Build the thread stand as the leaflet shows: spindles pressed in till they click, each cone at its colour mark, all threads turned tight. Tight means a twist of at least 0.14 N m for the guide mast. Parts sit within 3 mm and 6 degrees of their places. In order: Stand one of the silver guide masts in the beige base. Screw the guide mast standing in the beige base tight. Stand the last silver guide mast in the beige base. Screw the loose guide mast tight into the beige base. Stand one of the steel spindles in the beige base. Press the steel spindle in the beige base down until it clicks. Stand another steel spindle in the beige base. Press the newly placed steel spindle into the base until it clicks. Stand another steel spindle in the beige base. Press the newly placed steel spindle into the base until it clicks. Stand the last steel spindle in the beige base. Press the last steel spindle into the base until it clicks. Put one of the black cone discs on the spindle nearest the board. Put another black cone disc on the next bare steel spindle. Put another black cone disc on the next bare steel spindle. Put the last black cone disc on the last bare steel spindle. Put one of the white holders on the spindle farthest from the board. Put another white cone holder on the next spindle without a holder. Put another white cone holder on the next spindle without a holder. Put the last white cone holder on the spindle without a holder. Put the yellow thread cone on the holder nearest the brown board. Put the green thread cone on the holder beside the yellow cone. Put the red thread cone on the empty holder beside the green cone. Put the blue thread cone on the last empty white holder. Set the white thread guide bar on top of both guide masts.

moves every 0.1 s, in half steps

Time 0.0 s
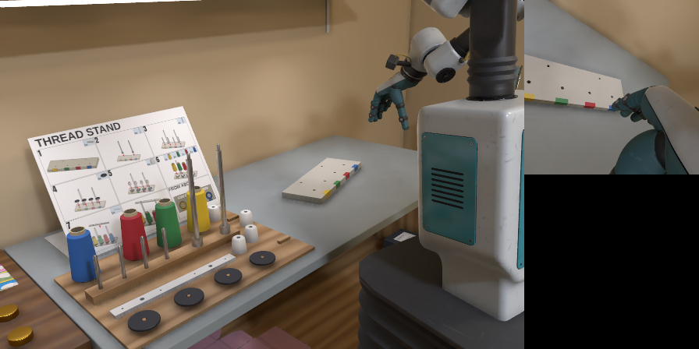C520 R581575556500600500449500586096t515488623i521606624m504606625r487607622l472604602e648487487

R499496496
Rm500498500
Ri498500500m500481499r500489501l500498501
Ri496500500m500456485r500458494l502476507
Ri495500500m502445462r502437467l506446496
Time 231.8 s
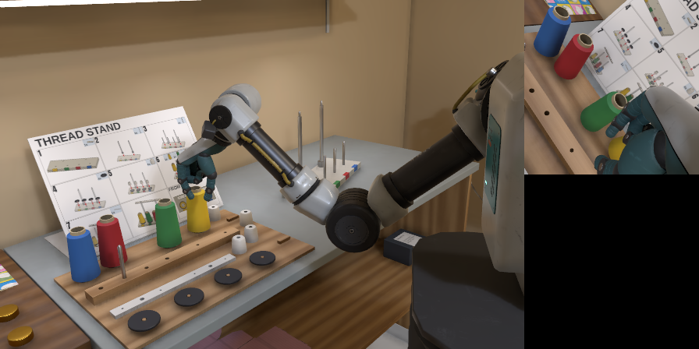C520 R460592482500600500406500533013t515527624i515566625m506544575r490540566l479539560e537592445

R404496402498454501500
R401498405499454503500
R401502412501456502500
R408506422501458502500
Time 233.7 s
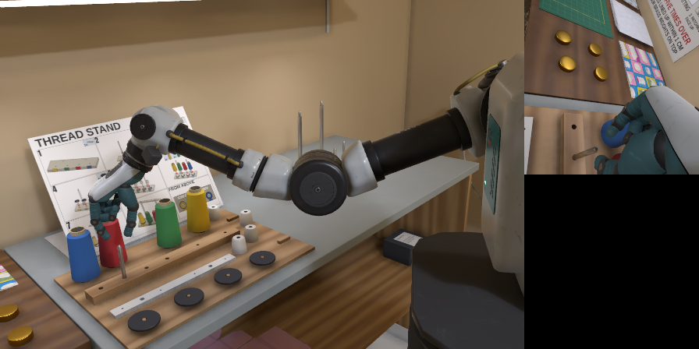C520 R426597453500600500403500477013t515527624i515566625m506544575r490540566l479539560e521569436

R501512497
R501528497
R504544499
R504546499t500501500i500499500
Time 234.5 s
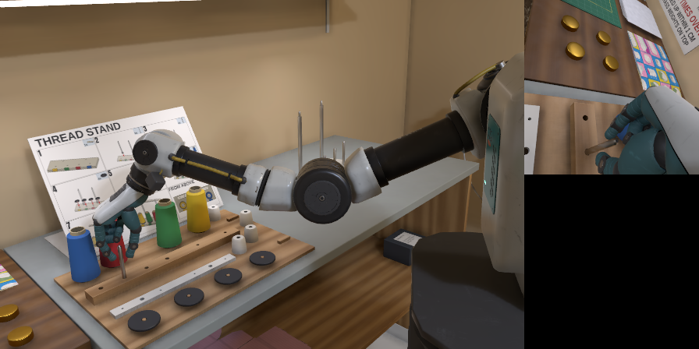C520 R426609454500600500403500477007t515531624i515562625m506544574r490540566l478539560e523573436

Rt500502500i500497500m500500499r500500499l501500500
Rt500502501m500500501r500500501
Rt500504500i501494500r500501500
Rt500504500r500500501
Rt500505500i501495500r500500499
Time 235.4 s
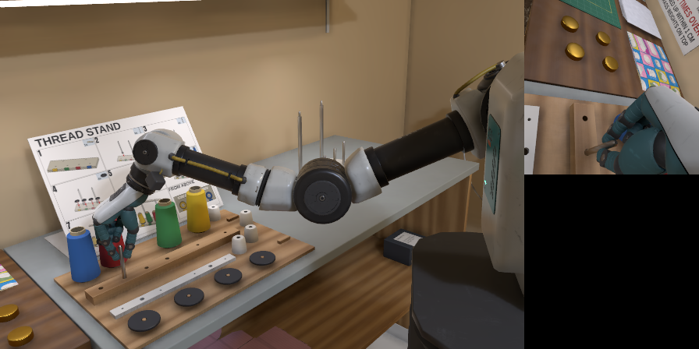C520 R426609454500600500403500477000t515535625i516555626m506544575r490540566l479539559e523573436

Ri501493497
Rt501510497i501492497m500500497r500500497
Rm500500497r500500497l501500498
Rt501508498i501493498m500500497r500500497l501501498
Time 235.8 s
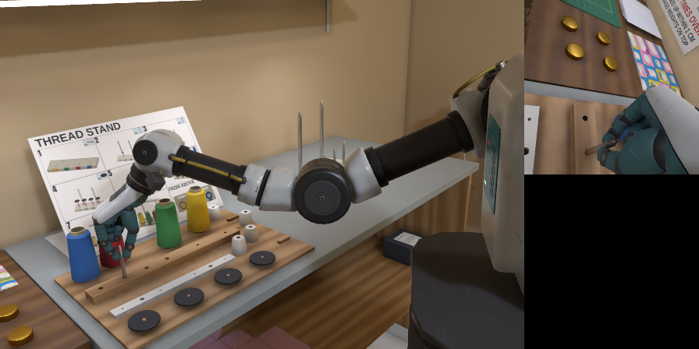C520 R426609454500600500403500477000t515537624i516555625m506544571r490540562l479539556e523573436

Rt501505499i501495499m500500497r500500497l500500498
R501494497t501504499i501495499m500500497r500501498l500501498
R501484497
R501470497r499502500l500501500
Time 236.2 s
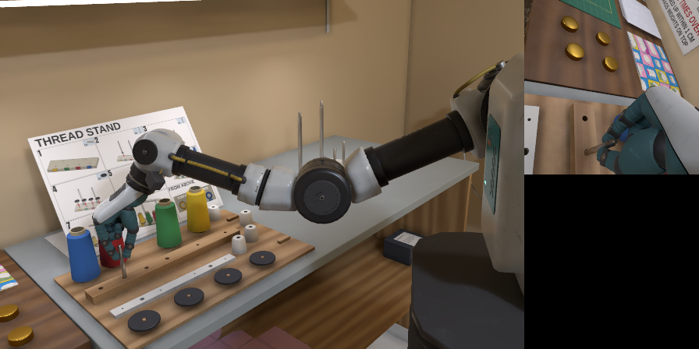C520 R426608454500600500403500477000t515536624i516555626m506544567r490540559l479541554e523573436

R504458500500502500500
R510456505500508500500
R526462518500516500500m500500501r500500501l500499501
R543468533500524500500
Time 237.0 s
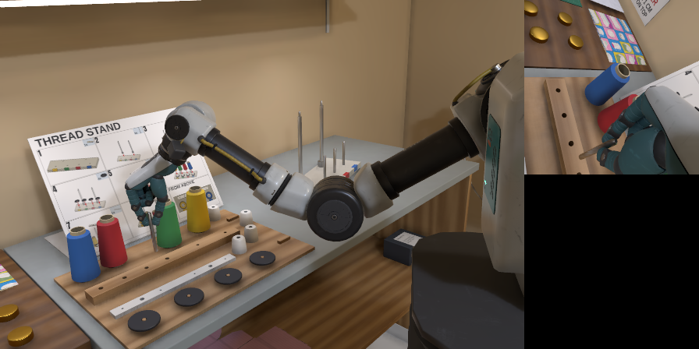C520 R441597468500600500400500504000t515536624i516555626m506544568r490541560l478540555e530584439

R589488586499538498500t501508498i501492497m500500498r500501498l501501498
R586488584500538500500t501509498r500501498
R587490586502538499500t501509497i501491497m500501497r500501498l500501498
R587490586501538497500r500501498
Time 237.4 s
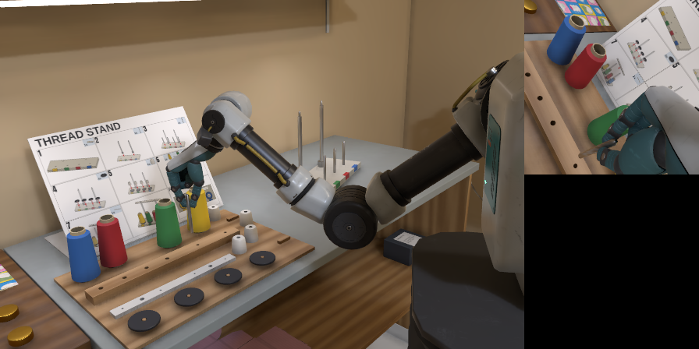C520 R456596483499600500403499526000t515537625i516555626m506544566r490542558l479541553e539592448

R587490586499540498500t500508497i501492497
R587490586500540500500i502491497m500500499l500500499
R586490584500540500500t501506499i501494498
R586492584499542498500t501504499i500496499m500500501r500500501l501500501
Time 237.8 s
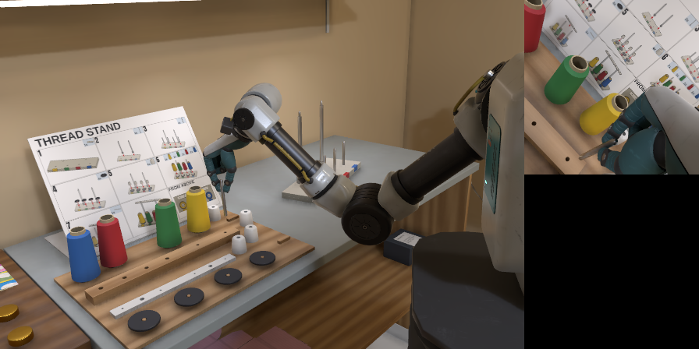C520 R473595501499600500414500551000t514537624i516555626m506545564r490543557l478541552e550597461

R588492584501542497500m500499503r500499502l501499502
R588496584501542497500
R588496584502542499500i501495498m500499503r500499502l500499502
R588498584500540500500
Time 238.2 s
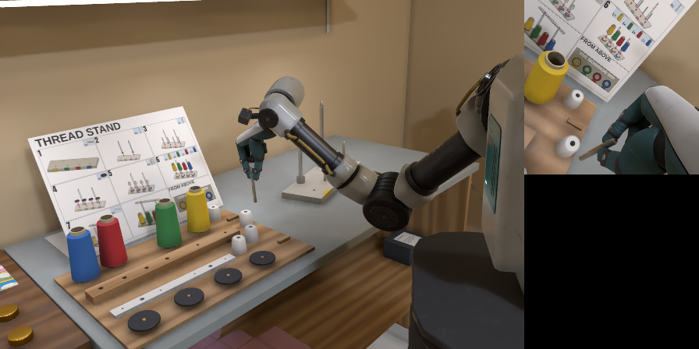C520 R492594520500600500435500576000t515536624i516555626m507544567r490542559l479540554e565596476

R588500584500540500500
R588502584500538500500
R586504584500538500500
R587506586502536499500
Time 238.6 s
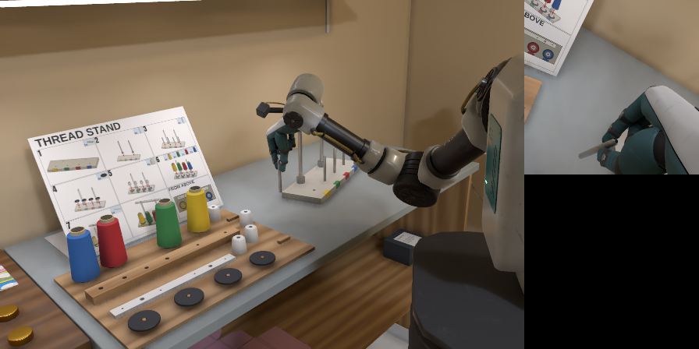C520 R509595537500600500456500590000t515536624i516555626m507544568r490541560l478540554e585590491

R583506586502536499500
R579508581500534500500
R569508574500532500500
R560508565500528500500
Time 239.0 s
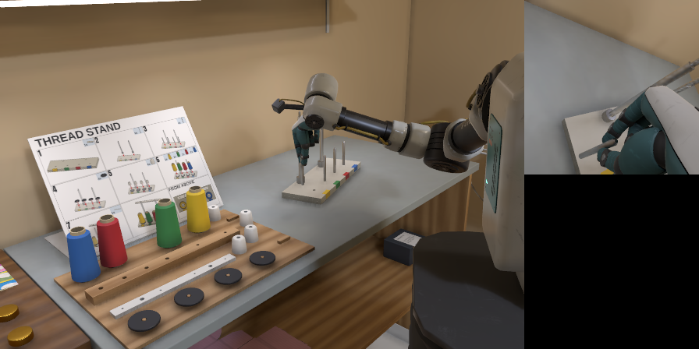C520 R523597552500600500476500597000t515536624i516555626m507544568r490541560l478540554e602576502

R545506549500522500500t502506498
R533506534502518499500
R519504521502514499500t501505499
R509504507500510500500
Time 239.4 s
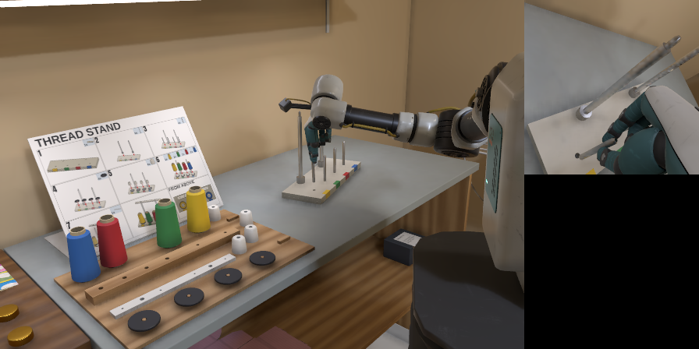C520 R532600562500600500492500600000t515537624i516555626m507544568r490541560l478540554e606571504

R503500501
hold
hold
hold
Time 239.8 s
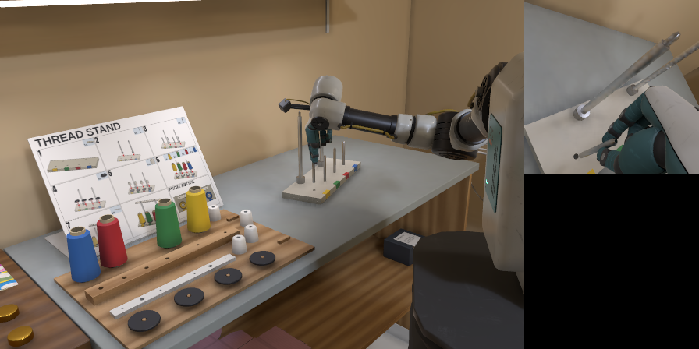C520 R532600562500600500494500600000t515536624i516555626m507544568r490541560l478540554e606572503

R502508499
R501518502
R501524502
R500520500
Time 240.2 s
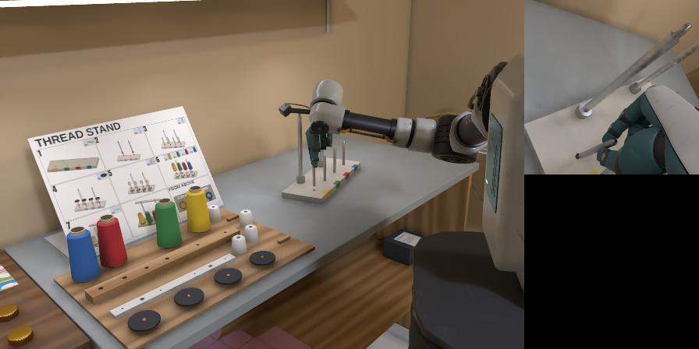C520 R532604563500600499494501600000t515536625i516555626m507544568r490541560l478540554e605574502

R501514497
R501510497
R501504497
R499504498
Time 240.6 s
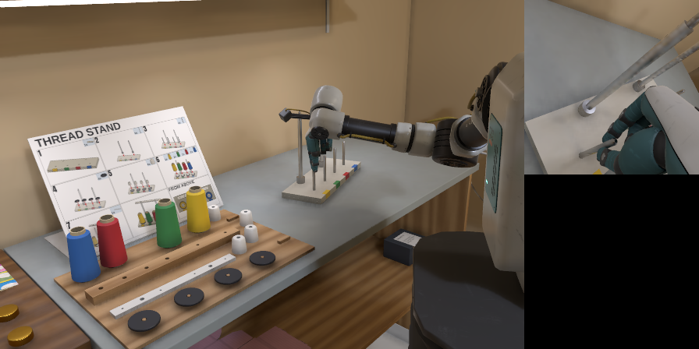C520 R532606563500600499494501600000t515536625i516555626m507544568r490541560l478540554e605575502

hold
hold
hold
R500498496
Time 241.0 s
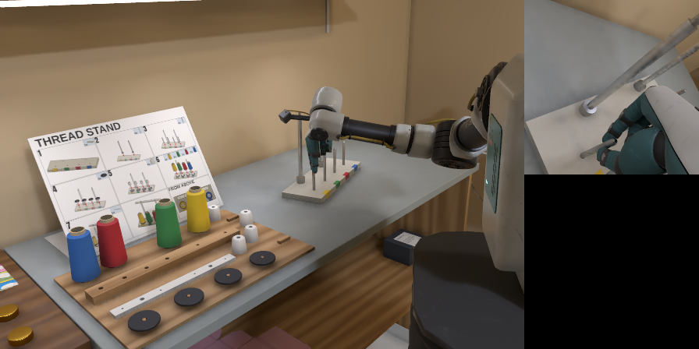C520 R532607563500600500494500600000t515536625i516555626m507544568r490541560l478540554e605576501

R502502493t501504499i501497499
Rt500501500i500499500
Rt500499500i500501500
Rt500497500i499503500
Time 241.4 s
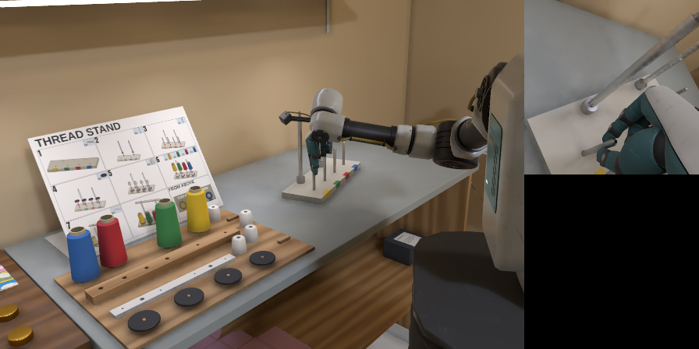C520 R532608562500600500494500600000t515535625i516557626m507544568r490541560l478540554e605576501

Rt500495500i499505500
Rt500494500i499507500m500500502r500500502l500500502
Rt500497500r500498503l501499503
Ri500503500m500500502r500498503
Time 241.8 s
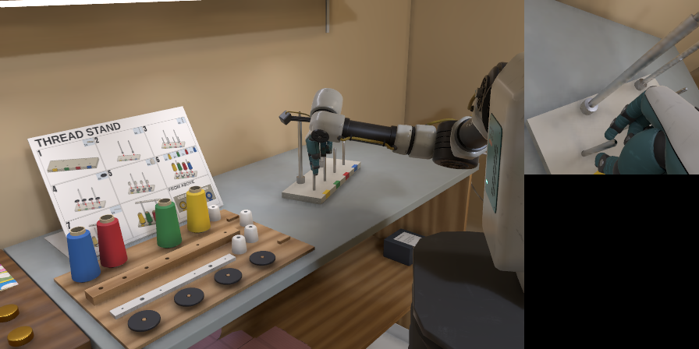C520 R532608562500600500494500600008t515530625i515563626m507544570r490540562l479539557e605576501

Rm500500502r500499503l501499502
Rm500500502l500500502
R499496496m500500502
R488492496m500500502r500501502
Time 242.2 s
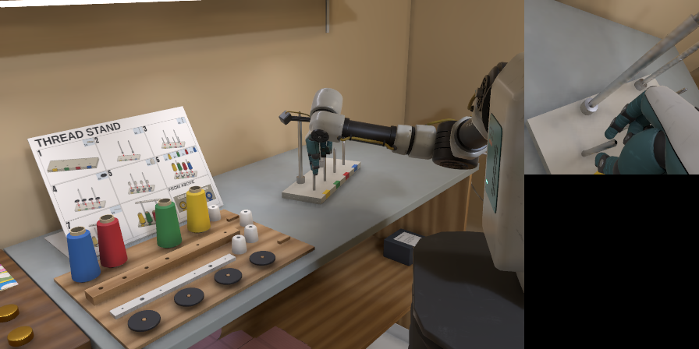C520 R532608562500600500494500600008t515530625i516564626m507543572r490540565l479539559e605576501

R477490492m500500502l500500501
R474496482
R476506473
R486516475
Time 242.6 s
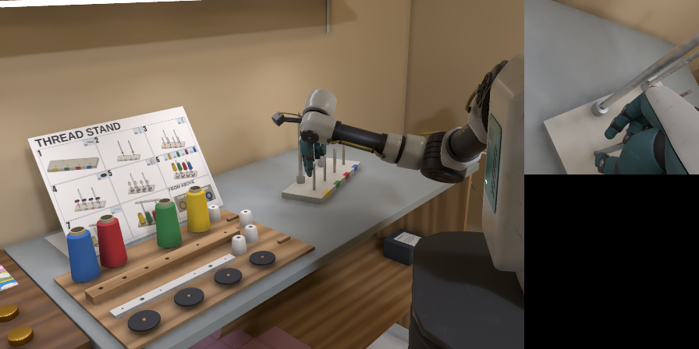C520 R527608559500600499494501600008t515530625i516564626m507543574r490540566l479539560e599582498

R494520485
R502520493
R503516497
R501512497
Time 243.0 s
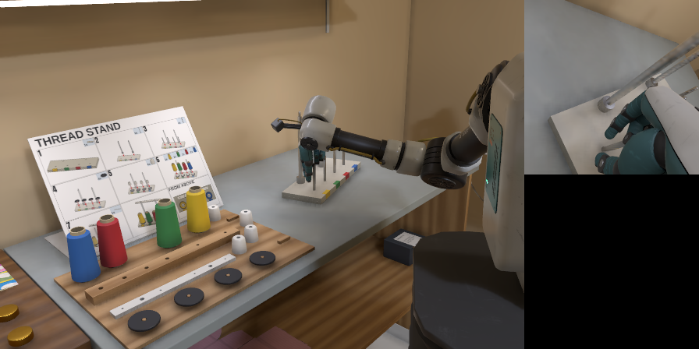C520 R527611558500600500494500600008t515530625i516564626m507543573r490540566l479539560e598585496

R501518497m499500501
R501522497
R501524497r499499501
Rm500500502
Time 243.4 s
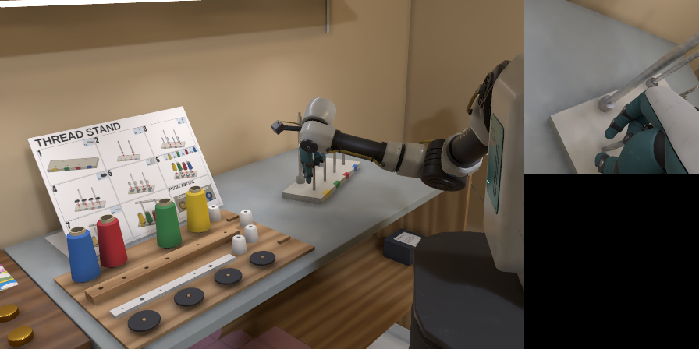C520 R527612558500600501494499600008t515530625i516564626m506543573r490540565l479539560e598586495

hold
Rm500501502
hold
Rm500501502
R499510496t500498500i499502500r500500502
R499492496m501501503
R499468496
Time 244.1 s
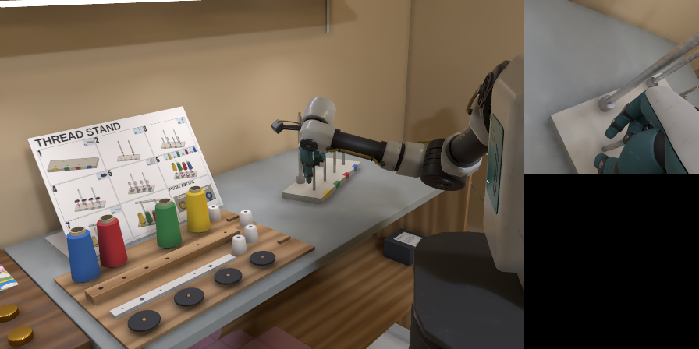C520 R527611558500600500494500600011t515529625i515565626m506544575r490540567l479539560e597586496

R499438498
R501422497t500490500i500510500
R502430495t500478500i500521500m500499499r500500499
R498454490500496500500t500468500i500531500m500499498
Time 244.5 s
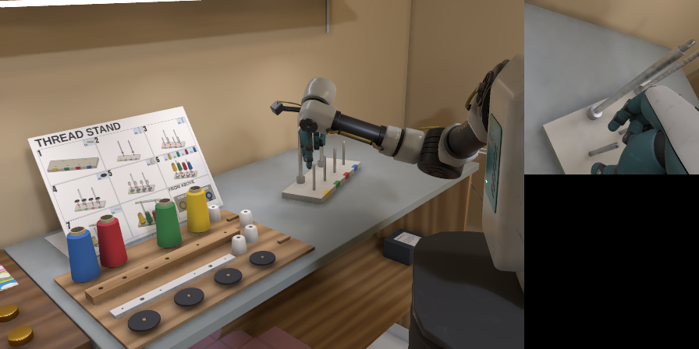C520 R527599558500600500494500600034t515514625i515581626m507544576r490540567l479539560e597580499

R494474485500488500500t500471498i500528498m499499498
R487486466500476500500t501480498i501518497
R478490438500462500500
R467490410500452500500t500496499
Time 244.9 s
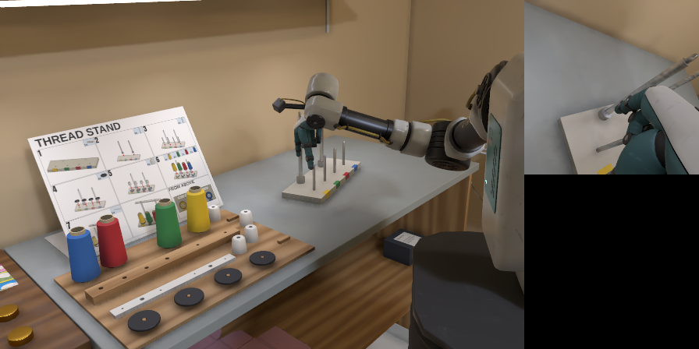C520 R524597550500600500475500597071t516488623i515605624m506543574r490540566l479539560e602577501

R459492389500446500500
R453492379498442501500
R452494377498440501500
R450494378498438501500
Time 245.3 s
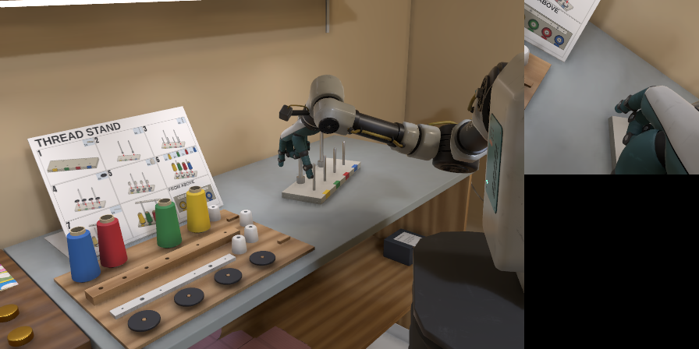C520 R515596527500600500440500580072t515487623i515605624m506543574r490540566l479539560e605578500

R450496376498438501500
R450494376500438500500
R450494376500440500500
R451494380500440500500
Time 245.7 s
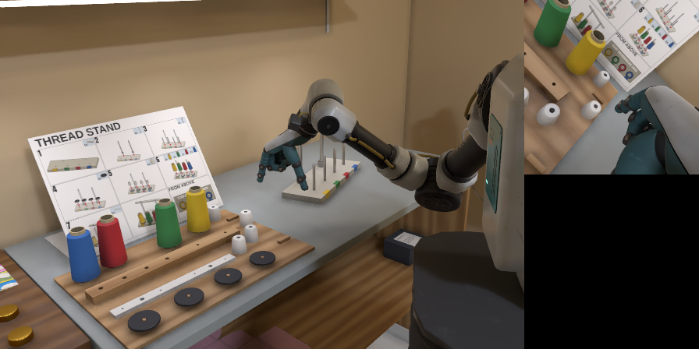C520 R507596506500600500415500553072t515487623i515605624m506543574r490540566l479539560e593594488

R455494389498444501500
R463494405500450500500
R473494425500458500500
R483496451500468500500
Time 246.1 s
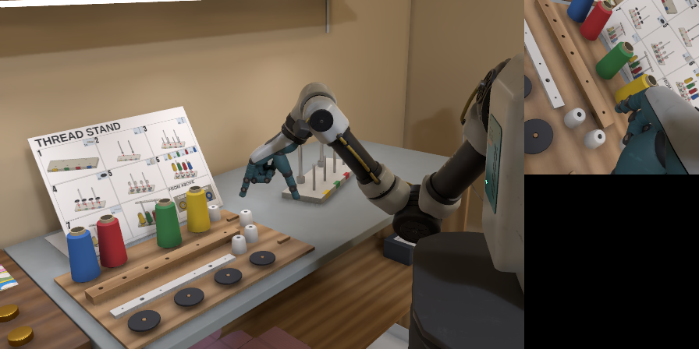C520 R499595486500600500402500519072t515487623i515605624m506543574r490540566l479539560e577604473

R492498473500480500500
R498498488498488501500
hold
hold
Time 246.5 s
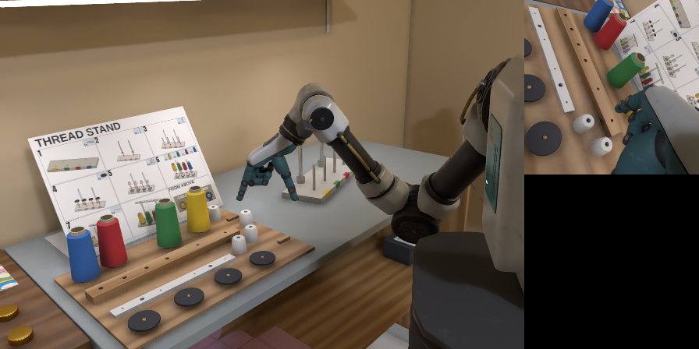C520 R498595484500600500401500511072t515487623i515605624m506543574r490540566l479539560e576604472

R500496496
hold
hold
Ri501500500m500500504
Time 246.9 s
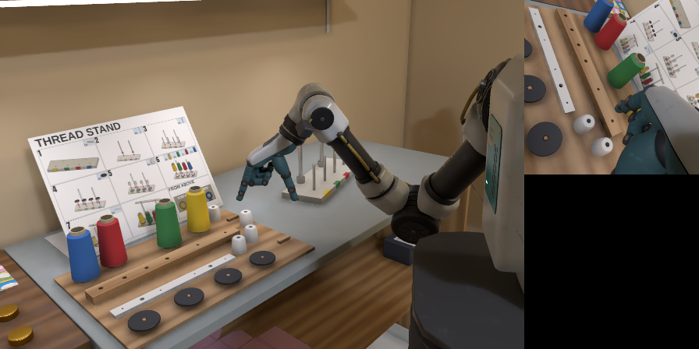C520 R498595484500600500401500511072t515487623i516605624m506543574r490540566l479539560e576604472

Ri504501500m499505522
Ri506501500m499529544
Ri507501500m500552543
Ri504500500m501551525
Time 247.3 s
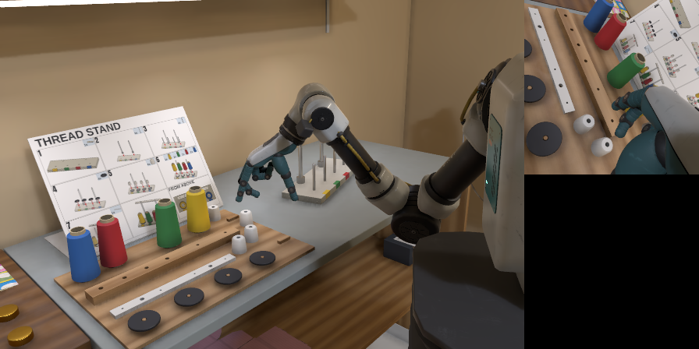C520 R498595484500600500401500511091t515487623i523606624m505581623r490540566l479539560e576604472

Rm501536506
Rm501517500
hold
Rm500502500
R500500496t500511501i500492501m500493500
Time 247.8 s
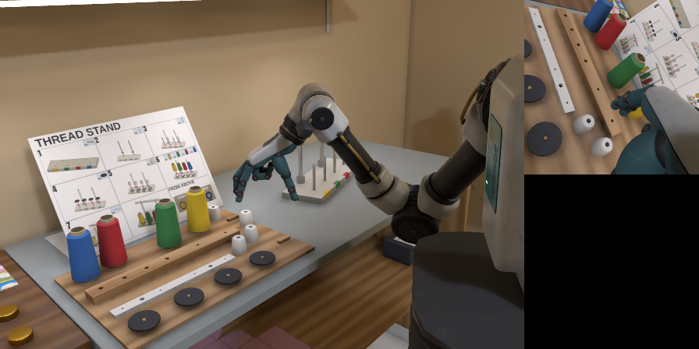C520 R498595484500600500401500511096t515487623i523606624m506606625r490540566l479539560e576604472

R498508490t500517501i500484501m500487500
R496520480t500514501i500486501m500488500
R495534470t500506500i500494500m500495500
R492544462t500502500i500498500m500495500
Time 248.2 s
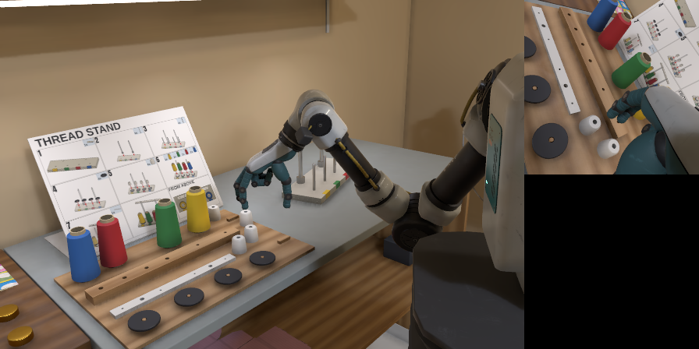C520 R498599481500600499401500511074t515503624i523590625m506594625r490540566l479539560e575607466

R490550459502500499500t500505500i500498500m500498500r500500499l500500499
R490550459t500501500i500499500m500496500l501500500
R494548462m500498500
R493542466t500498500
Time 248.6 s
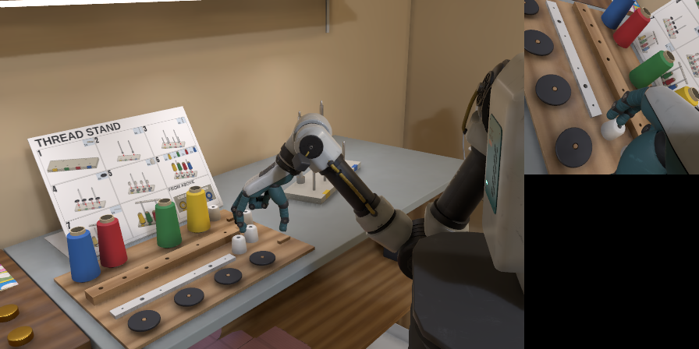C520 R496609474500600500401500511069t515506624i523589625m506590625r490540566l479539559e573613449

R496532474
R497518482
R498508490
hold
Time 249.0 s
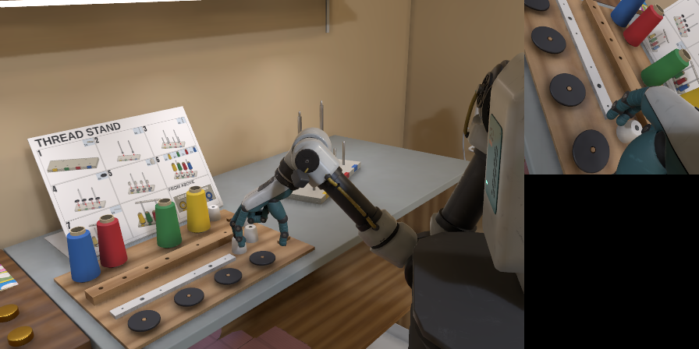C520 R495614470500600500401500511070t515504624i523589625m506590625r490540566l479539560e574615442

hold
R501496497
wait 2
R501508497
R501520497
